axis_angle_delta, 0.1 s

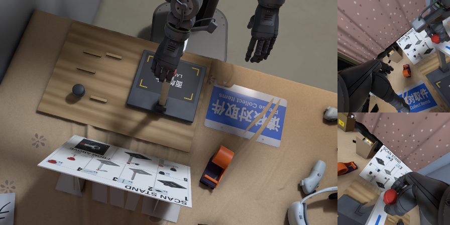R 623 -140 334, -1 -1 -100, 96 -27 -1, 40, tips 10 13 104, 18 65 105, 3 65 105, -11 60 102, -23 62 91. L 543 62 398, 0 0 -100, -100 0 0, 81, tips 13 10 103, 18 -89 104, 3 -90 105, -11 -90 102, -24 -88 86. Base. Camera 1013 -186 1164, -31 6 -95, -8 99 9

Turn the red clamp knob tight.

right position: -0.1 -0.1 0.0; rotation: 0.02 0.00 1.00 31.0; gripper: 4.1; thumb: 0.0 -0.1 0.0; index: 0.0 0.1 0.0; middle: 0.0 0.1 0.0; ring: 0.0 0.6 0.0; little: 0.0 0.5 0.0
left position: 0.0 0.0 0.0; rotation: 0.86 0.35 0.37 0.1
base: 0.0 0.0 0.0
